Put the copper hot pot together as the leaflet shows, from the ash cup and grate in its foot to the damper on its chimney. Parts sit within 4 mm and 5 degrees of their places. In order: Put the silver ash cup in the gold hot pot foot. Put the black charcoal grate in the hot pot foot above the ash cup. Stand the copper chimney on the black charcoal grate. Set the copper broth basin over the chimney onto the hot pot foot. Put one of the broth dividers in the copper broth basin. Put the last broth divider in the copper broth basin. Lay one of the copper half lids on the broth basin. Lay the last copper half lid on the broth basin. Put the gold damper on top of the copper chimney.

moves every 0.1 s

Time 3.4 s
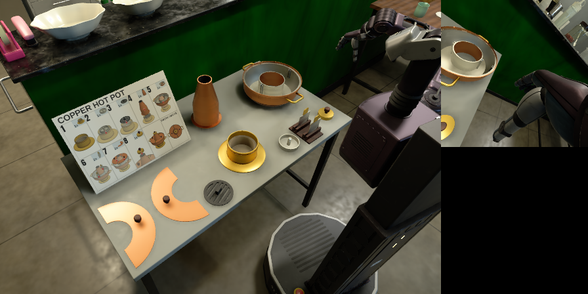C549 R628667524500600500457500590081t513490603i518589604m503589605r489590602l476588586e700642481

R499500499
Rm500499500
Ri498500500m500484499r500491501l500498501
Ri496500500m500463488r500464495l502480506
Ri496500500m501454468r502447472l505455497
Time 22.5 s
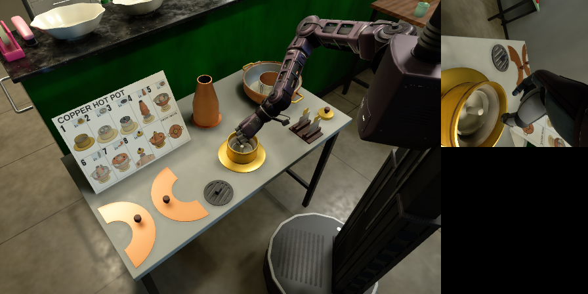C549 R519704439458586529442500418026t512513605i513566606m505537562r492533555l482533550e579630496

R478496454501498501500
R477502451501498501500e464510467
R477506451501497502500e466511464
R478511452501497502500e470515460
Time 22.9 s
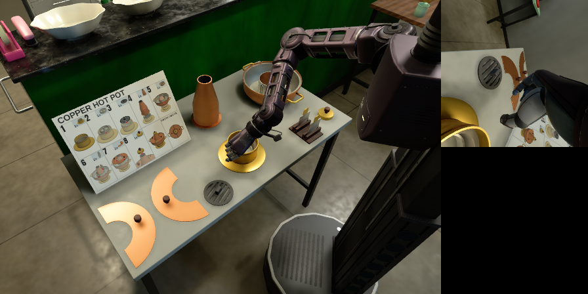C549 R509706420456585529446500416028t512512605i513567606m505537562r492533555l482533550e565634483

R479518454501498502500e476519458
R480523457501498502500
R482526461501497502500
R487523470
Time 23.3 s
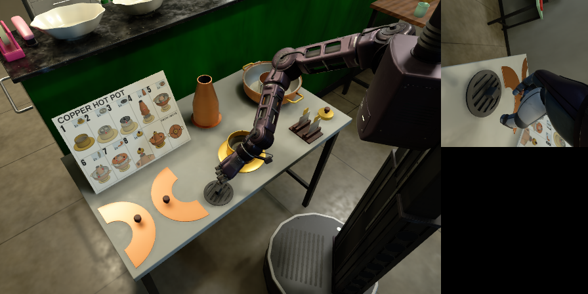C549 R501715403453584529448500414028t512512605i513567606m505537562r492533555l482533550e556642466

R491518479
R496510489
hold
hold
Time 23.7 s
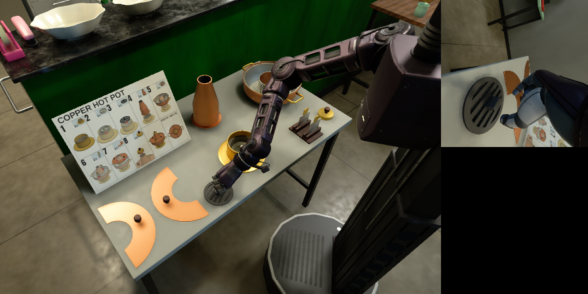C549 R500719399453584529448500414028t512512605i513567606m505537562r492533555l482533550e555646459

hold
hold
R500509500
R500518500t500501500i500499500
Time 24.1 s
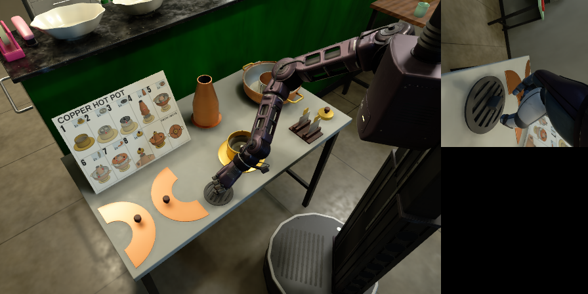C549 R499721400453584528448500414028t512512605i513567606m505537562r492533555l482533550e556647459

R501523500t500506499i500494499m500500499
R501521501t500503500i500497500m499500500
R501513500t501506499i501495499m500500499
Rt500499500i500501500m500500501
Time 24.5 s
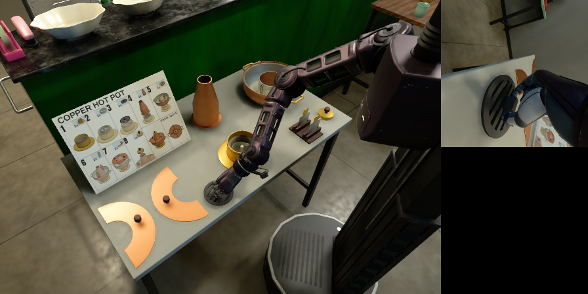C549 R500728400453584528449500414020t513517604i513562605m505537562r492533555l482533550e559652456

R500500499
Rt500503501i499497501
Ri500496500
Ri500495500
Rt500505500i500494500
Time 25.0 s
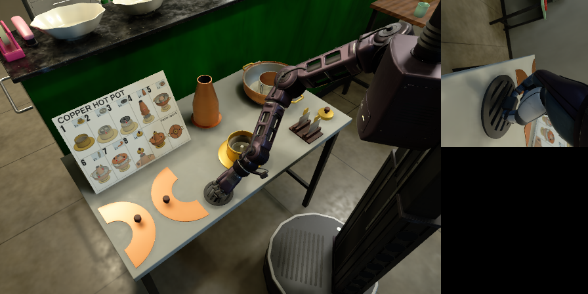C549 R499728400453584528448500414016t513520605i513559605m505537563r492533555l482533550e559653456

Rt500505500
Rt500503500i500494500
Rt500504499i501495499m500500499
Rt501510497i502489497m500500498r500501499l501500498
Rt501516495i502485494m500500497r500500497
Ri502485495m500500497
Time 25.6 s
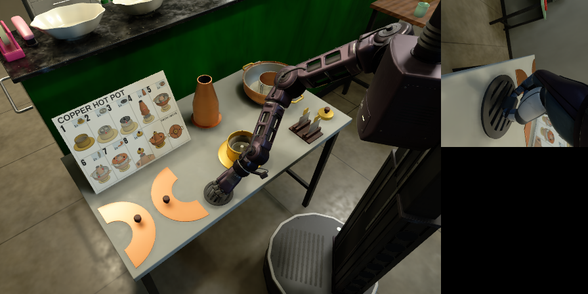C549 R499728400453584528448500414012t513522605i513556606m505537561r492534554l482533548e559653456

Rt501516495i502484495m500500497r500500498l500500498
Rm500500497r500500498
Rr500500498l500500498
Rm500500497r500500498l500500498
hold
Rm500500498r500500498l500501498
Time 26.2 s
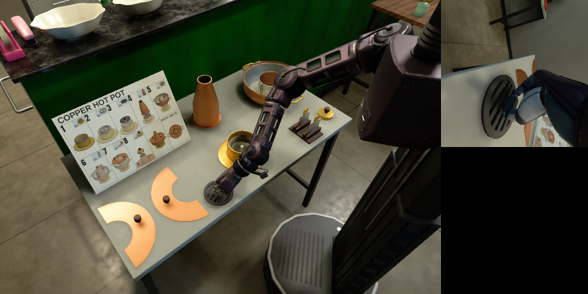C549 R499728400453584528449500414011t513523604i512556605m505537555r492533550l482533545e559653456

R501494499m500500498r499501498
R501485499e493489506
R500477499
R500474499
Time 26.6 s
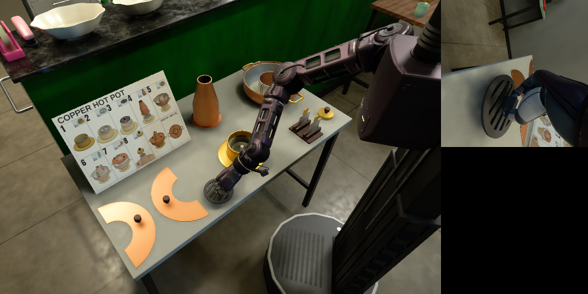C549 R499723400453583528448500414011t513523604i512556605m505537554r491534548l482534544e557649458

R501479499m500501499r500501499l500501499
R501488499
R501496499
hold
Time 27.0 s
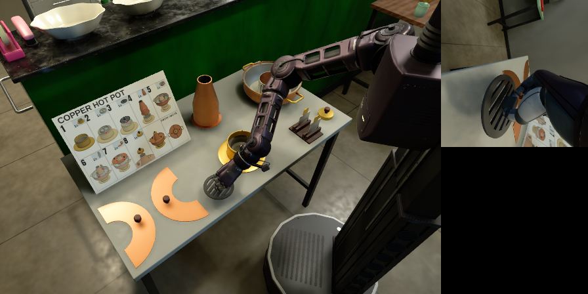C549 R500718400453584528448500414012t513523604i512556605m505538553r491535547l482535543e555646460

hold
R503492504
R506483509
R509471518500501500500
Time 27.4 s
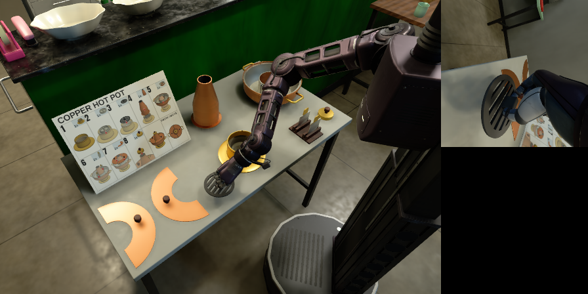C549 R500715402453583529448500414012t513523604i512556605m505538553r491535547l482535543e556644463

R513464523500502500500e503475531
R516461529500502500500e507472536
R518464533500502500500e513473538
R520472538500502500500t499515496i503483495r500501500e520476539
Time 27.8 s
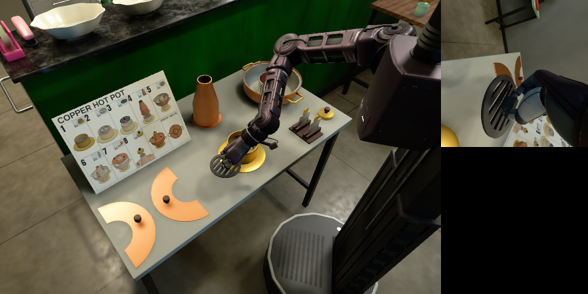C549 R506701413453584529446500416012t513523604i512556605m505538553r491535547l482535543e559634477

R522481543500503500500e527482538
R524495545e533490536
R524506544501502500500e536496532
R523514542501502500500e536501526
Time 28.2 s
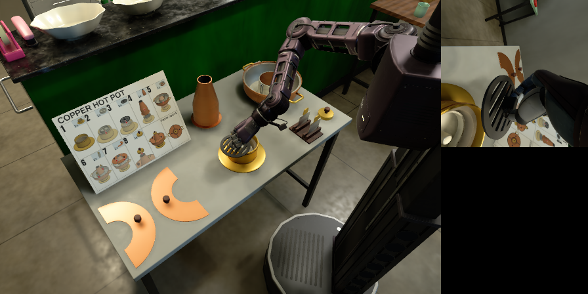C549 R515698431454583531444500417012t512522605i513555606m505538553r492536547l482535543e572629492

R521517539500502500500e535503522
R517516531500502500500
R512511522t501517496i502484495
R506505510
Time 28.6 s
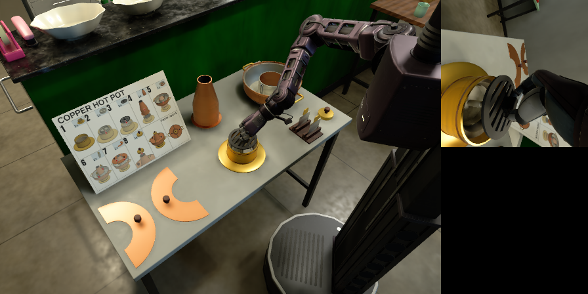C549 R522704445455583532442499419012t512522605i513555606m505538553r492536547l482535543e583630499

R502502503
hold
hold
hold
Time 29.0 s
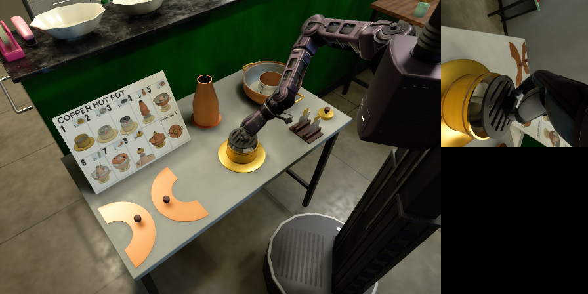C549 R523705446455583532442500419012t512522605i513555606m505538553r492536547l482535543e584631499

R501503499
R501508498
R500511498
R500512498t502516495
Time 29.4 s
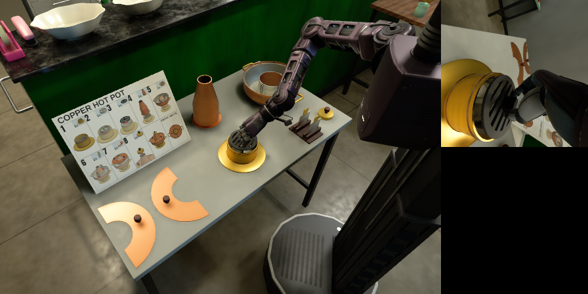C549 R523708446455583532442500419012t512522605i513555606m505538553r492536547l482535543e584633498

R500512499
R501513499
R501512499
R501511498
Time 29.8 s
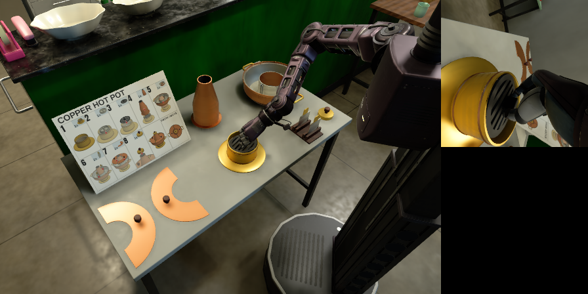C549 R523714446455583532442500419012t513522605i513555606m505538553r492536547l482535543e585637497

R500506499
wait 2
R500500499t501512497i502488497
Rt500504499i500496499
Rt500499500i500501500
Rt500497500i500503500
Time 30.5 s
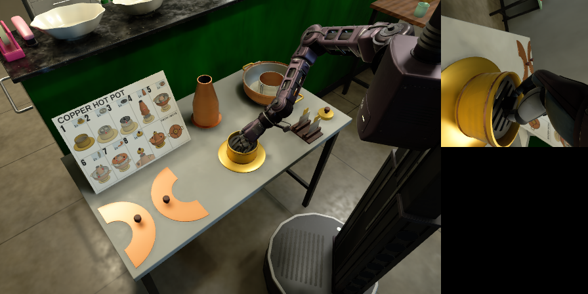C549 R523715446455583532442500419015t513520605i513557606m505538553r492536547l482535543e585638496

Rt500496500i500504500
hold
Rm500499502r500500501l500500501
Rt500500499m500499506r500499504l500500503
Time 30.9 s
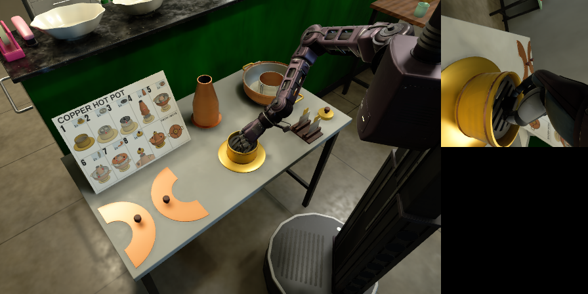C549 R523715446455583532442500419019t513517605i513560606m505537554r492536548l482535543e585638496

Rt500501500m500498506r500499503l500499503
R500493499m500500506r500499505l501498504
R500486499m500500504r500499504l500499503
R500476499r500499504l500500501
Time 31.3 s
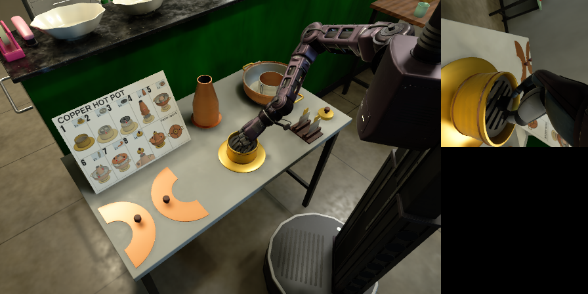C549 R523712446455583532442500419018t513518605i513561606m505536561r492534554l482533548e585636497

R501470499m500500502r500500502l500500501e498477508
R501473500r500500501e498478507
R500480499l500500501e499485505
R500490499l500500501
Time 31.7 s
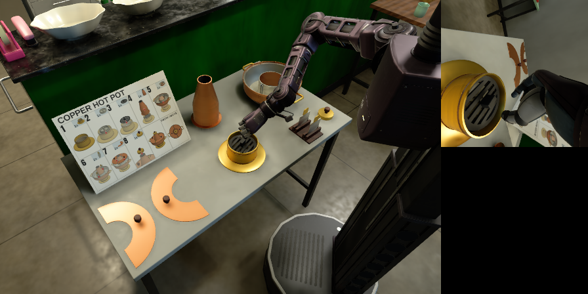C549 R523702446455583532442500419018t513518605i513561606m506536562r492534555l482533549e584629499

R500495499
Rl501499501
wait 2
Rt499499500i500501500
R500500499t499493501i501508501m499501510
